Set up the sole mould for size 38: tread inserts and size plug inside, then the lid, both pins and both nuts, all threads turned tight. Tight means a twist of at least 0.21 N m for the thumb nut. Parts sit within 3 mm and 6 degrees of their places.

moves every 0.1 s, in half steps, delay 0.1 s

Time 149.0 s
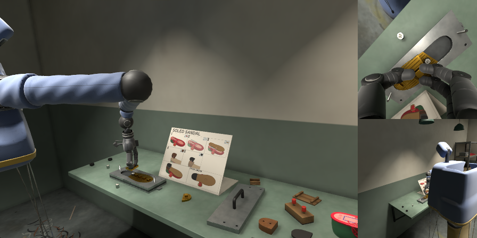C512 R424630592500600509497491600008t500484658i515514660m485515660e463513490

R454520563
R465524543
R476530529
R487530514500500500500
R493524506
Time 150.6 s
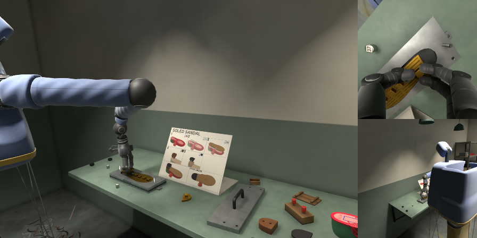C512 R417641603504599514497486599008t500484658i515514660m485515660e463521502

R496502500505500494500
R496502500504500495500
R496504500
R496504498
R496502498
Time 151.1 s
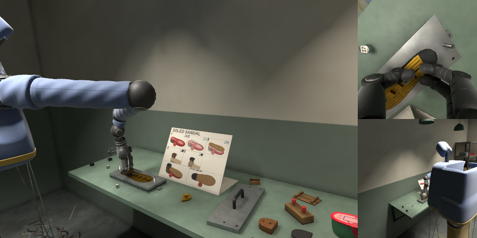C512 R416643603507598517496483598008t500484658i515514660m485515660e463523501

R496498498
R495498498
hold
R496500498497500501500
R496502498497500503500
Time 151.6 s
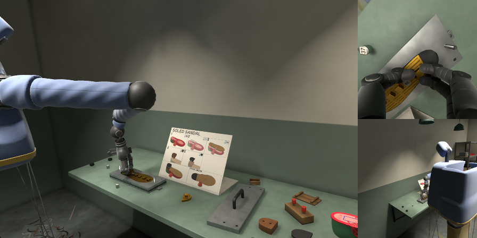C512 R416644602507598517496483598008t500484658i515514660m485515660e463524501

R496504500496500505500
R496504500493500506500i500484489
R498506499492500507500
R498506499492500507500
R498504499493500506500
